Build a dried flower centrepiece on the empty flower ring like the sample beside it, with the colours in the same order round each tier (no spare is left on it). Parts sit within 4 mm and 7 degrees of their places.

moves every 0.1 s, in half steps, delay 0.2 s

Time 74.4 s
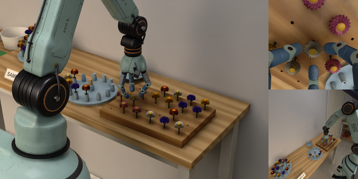C530 R498702595500600500407500537040t500472647i524513647m476514647e461573550

R500510500t500505500i495497500m504497500
Rt500505500i494497500m504497500
Rt500505500i494497500m504497500
Rt500501499i497498498m502499499
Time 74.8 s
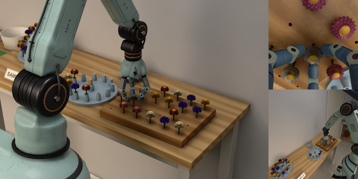C530 R498706595500600500407500537030t500477647i519511647m480512647e463575552

Rt500504498i493496496m506497497
R500498500i494496496
R500486500
R500470500
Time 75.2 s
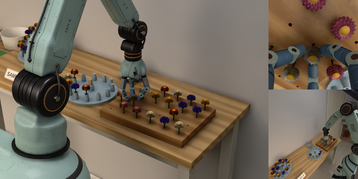C530 R498706595500600500407500537027t500478647i518510647m481511647e463575552

R498450501
R494434501500498500500
R481422511500492500500
R463422521500486500500
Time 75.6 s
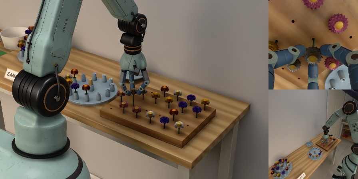C530 R497697595500600500407500537027t500478647i518510647m481511646e460572549

R441444533500484500500
R424474545500482500500
R416498550498482501500
R414512551498484501500
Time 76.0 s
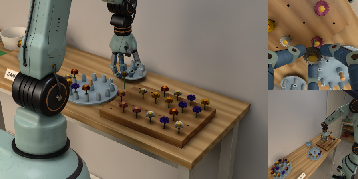C530 R487683600501600500404500527027t500478647i518510647m481511646e452568541

R419522548501484502500
R427530541501484502500
R451532528501490502500
R476532514501494502500
